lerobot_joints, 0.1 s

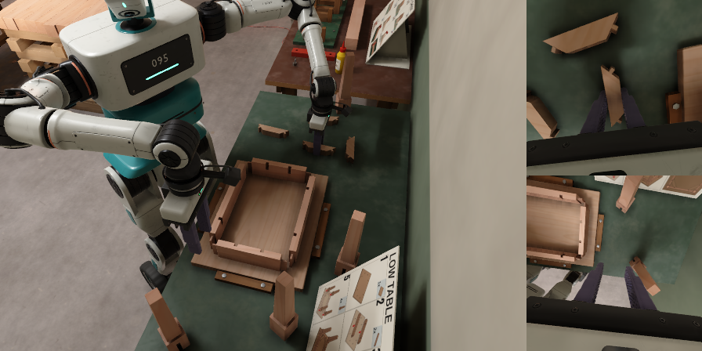R joints 118 28 -116 70 -63 89 5, 556 -213 1092, 0 0 -100, 51 -86 0, 44. L joints 87 76 -119 107 -101 60 59, 365 412 796, 0 0 -100, 44 -90 0, 27. Torso joints 397. Base. Camera 989 -424 1765, -50 46 -73, 69 72 -3
{"right_j1.pos": 118.4, "right_j2.pos": 28.2, "right_j3.pos": -115.8, "right_j4.pos": 69.5, "right_j5.pos": -62.8, "right_j6.pos": 88.9, "right_j7.pos": 5.0, "right_grip.pos": 34, "left_j1.pos": 87.4, "left_j2.pos": 76.5, "left_j3.pos": -119.3, "left_j4.pos": 106.9, "left_j5.pos": -100.9, "left_j6.pos": 59.8, "left_j7.pos": 59.5, "left_grip.pos": 21, "t1.pos": 397.4, "forward.pos": 0.0, "left.pos": 0.0, "turn_left.pos": 0.0}

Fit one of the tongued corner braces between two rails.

{"right_j1.pos": 118.4, "right_j2.pos": 28.2, "right_j3.pos": -115.8, "right_j4.pos": 69.5, "right_j5.pos": -62.8, "right_j6.pos": 88.9, "right_j7.pos": 5.0, "right_grip.pos": 34, "left_j1.pos": 87.9, "left_j2.pos": 76.9, "left_j3.pos": -118.9, "left_j4.pos": 107.4, "left_j5.pos": -100.7, "left_j6.pos": 60.7, "left_j7.pos": 59.4, "left_grip.pos": 0, "t1.pos": 397.4, "forward.pos": 0.0, "left.pos": 0.0, "turn_left.pos": 0.0}
